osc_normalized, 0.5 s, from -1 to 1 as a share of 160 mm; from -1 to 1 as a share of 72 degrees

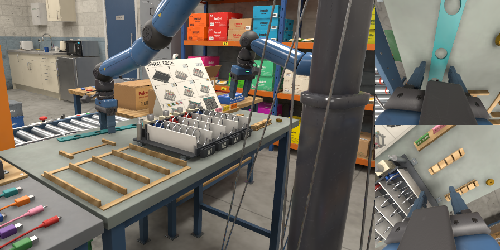R 384 -90 991, 22 -1 -97, 0 -100 1, 58. L 574 418 863, -2 0 -100, -98 -18 2, 58. Base. Camera -633 744 1219, 83 -48 -27, -50 -87 1

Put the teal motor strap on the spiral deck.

[0.000, 0.000, 0.000, 0.000, 0.000, 0.000, -0.24, -0.004, 0.005, 0.002, 0.000, 0.000, 0.000, 0.41, 0.000, 0.000, 0.000]
